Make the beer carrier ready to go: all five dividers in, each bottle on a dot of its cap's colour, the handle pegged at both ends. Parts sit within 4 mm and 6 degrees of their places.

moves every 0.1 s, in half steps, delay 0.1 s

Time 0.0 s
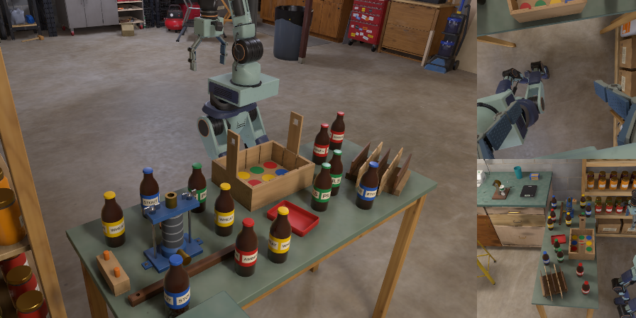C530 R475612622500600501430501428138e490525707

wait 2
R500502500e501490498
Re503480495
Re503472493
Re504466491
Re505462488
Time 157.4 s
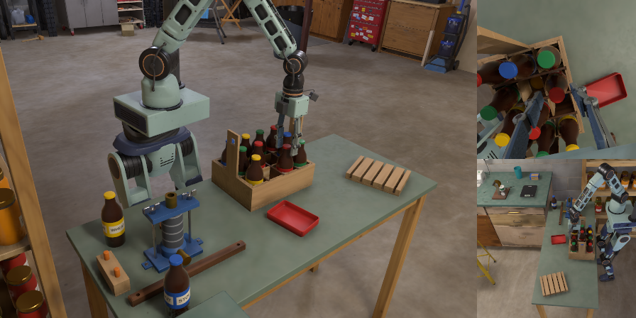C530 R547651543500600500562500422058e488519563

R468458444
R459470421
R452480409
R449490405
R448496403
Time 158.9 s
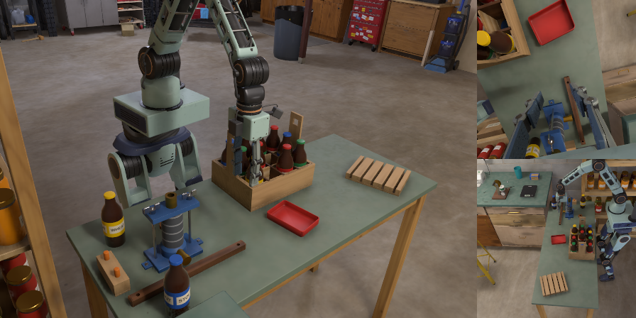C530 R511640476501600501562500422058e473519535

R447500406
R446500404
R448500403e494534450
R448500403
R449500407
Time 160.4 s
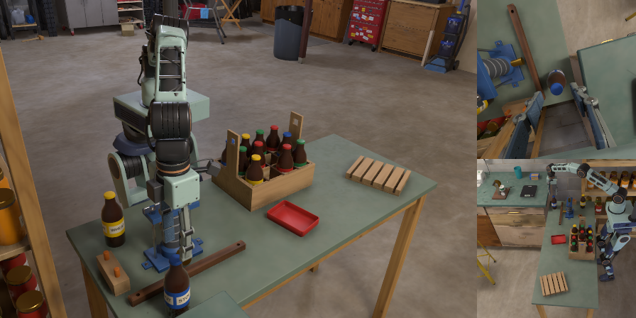C530 R475643409500600500563500422058e461556494

hold
R496524499
R492548500
R494556501
R498544500
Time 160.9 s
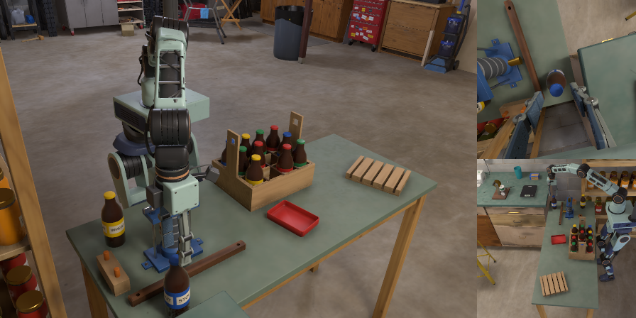C530 R474648408500600500563500422058e461557493

R500522500500502500500
R500508500
hold
hold
R500498500500500500460
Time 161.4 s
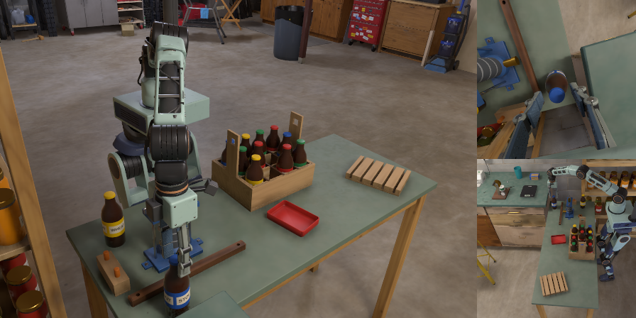C530 R474654408500600500562500421058e461560492

R500498500500500500460
R500500500500500500460
R500500500500500500460
R500500500500500500467
hold
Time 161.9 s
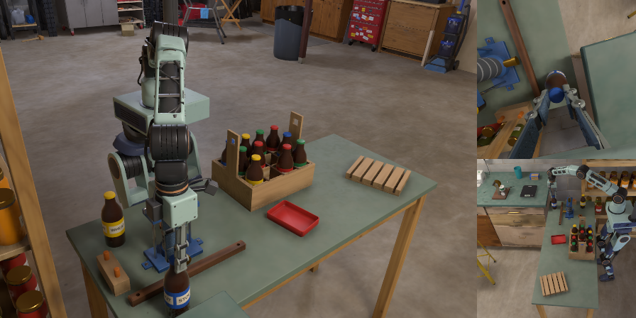C530 R474654408500600500562500421028e461560492

R500496500
R500476502
R503450505
R512422518
R522406532
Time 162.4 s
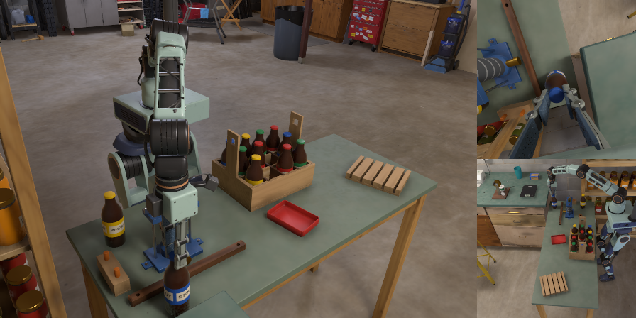C530 R474650409500600500562500421028e461557493

R534408549e520426551
R544422564
R551438574
R554448582
R554458588
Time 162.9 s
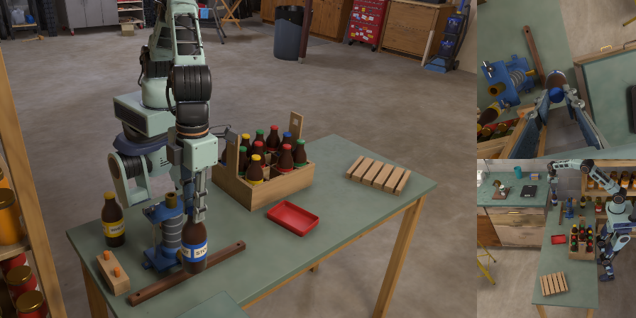C530 R484629423500600499562499421028e465538507

R556464588502498500500
R556468589
R556470589
R559470591
R556470589
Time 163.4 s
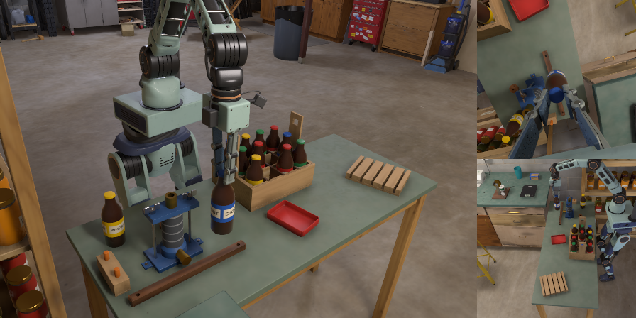C530 R499620448500600499562500422028e468522526

R554470590
R552470590
R553470592
R553470592
R551470595
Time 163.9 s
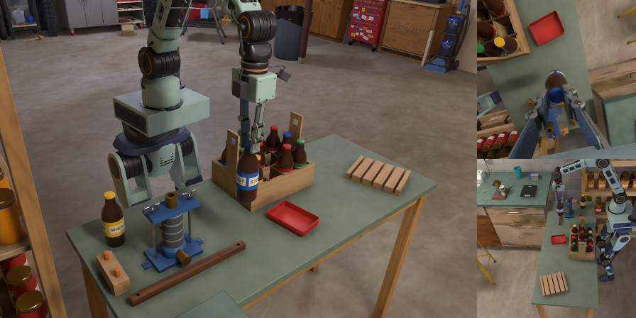C530 R514612472500600499562500422028e467514542

R549470593
R547470594
R545470596
R542474599
R538482600
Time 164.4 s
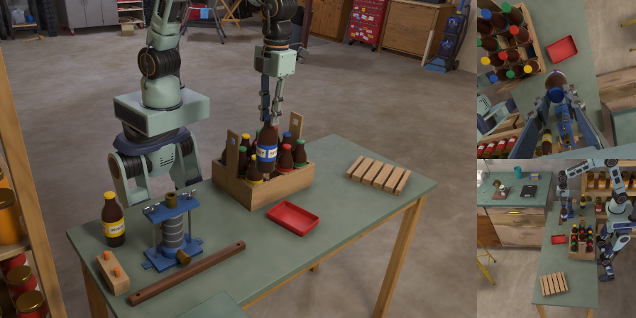C530 R527605499500600499562500422028e464509554

R534494599
R525510597
R514530583
R504550569
R497570548
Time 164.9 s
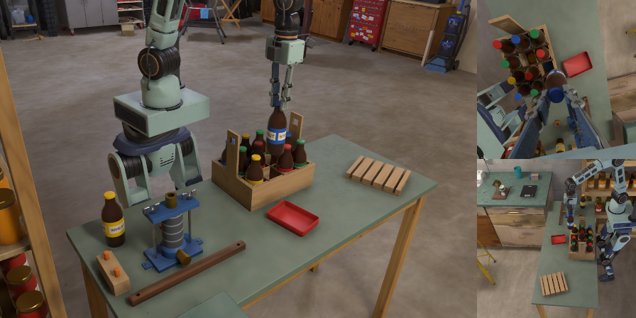C530 R535607525500600499562499422028e461507562

R495580530502500501500e527508500
R495572515
R497554507
R498528500
hold
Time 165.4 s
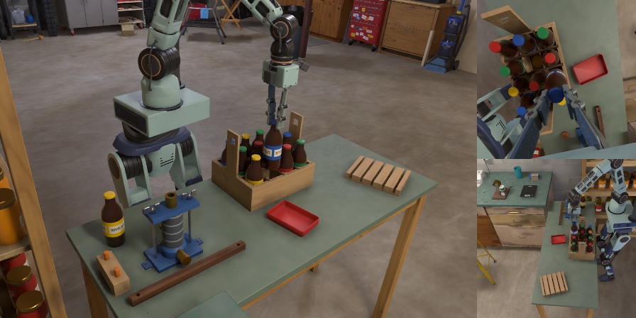C530 R534625532500600500562500422028e466509562

hold
hold
R500510502
R500526502
R499530502
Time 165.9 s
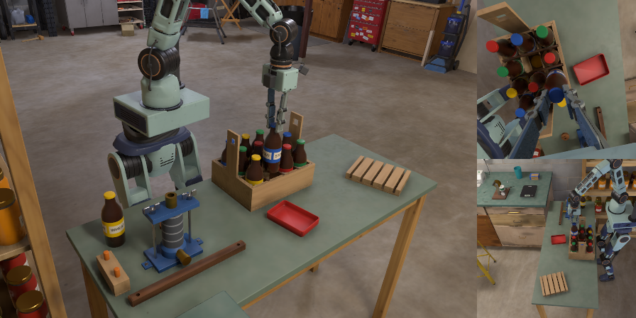C530 R534629532500600500562500422028e468509561

R498530500
R498540500
R500550500
R500558502
R500560502
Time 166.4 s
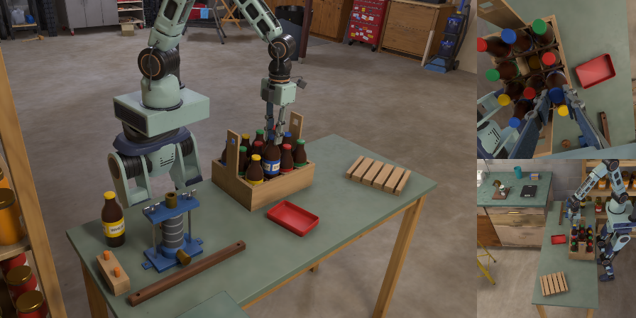C530 R534640533500600500562500422028e474512559

R500548500
R498532500
R498514500
hold
hold
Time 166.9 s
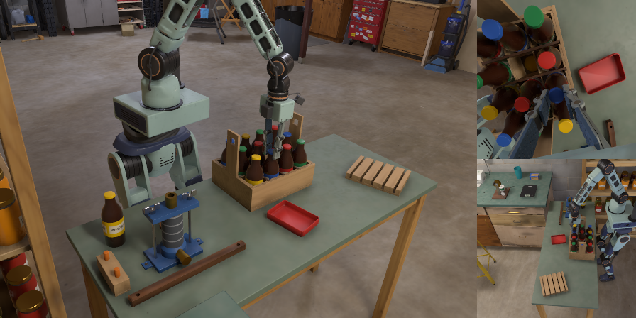C530 R534652533500600500562500422028e481516556

R500504498500500500530
hold
hold
hold
hold
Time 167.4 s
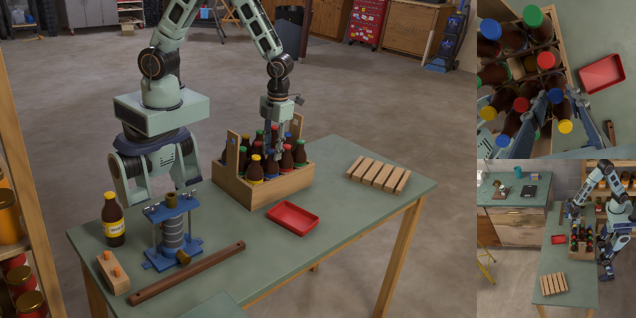C530 R534652533500600500562500422039e481516555

hold
hold
hold
R500484502
R500468500
R498452500
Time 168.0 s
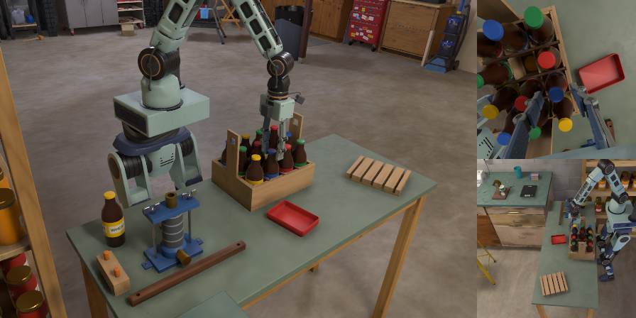C530 R534650533500600500562500422058e480516556

R500446500
R500448500
R500460500
R500476500
hold
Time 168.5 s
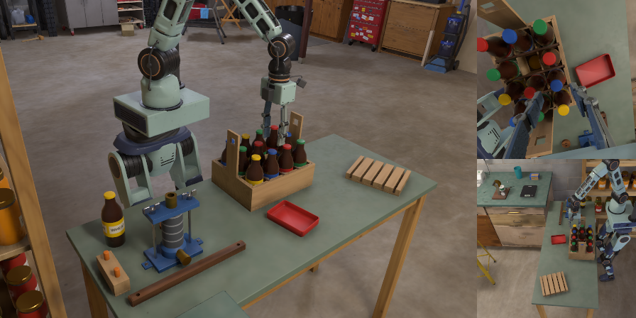C530 R534637533500600500562500422058e472511559

hold
hold
B496499500
B484496500
B469492500
B458489500
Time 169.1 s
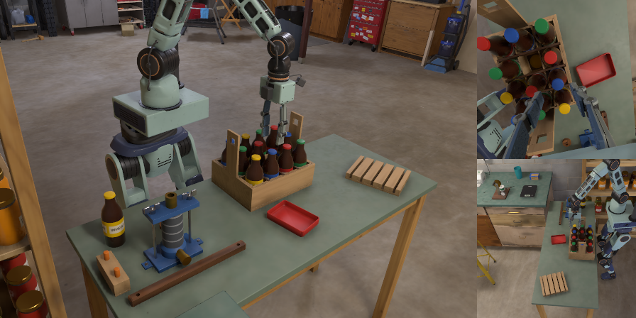C530 R532638534499600500562501422058e469511560

B456488500
B464490500
B478494500
hold
hold
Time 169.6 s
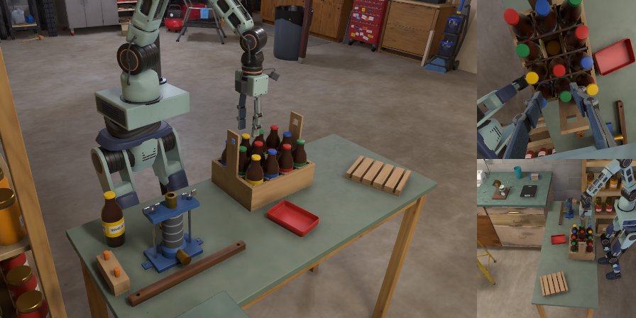C530 R513637544500600500562500422058e451511570

hold
hold
hold
hold
R500478498
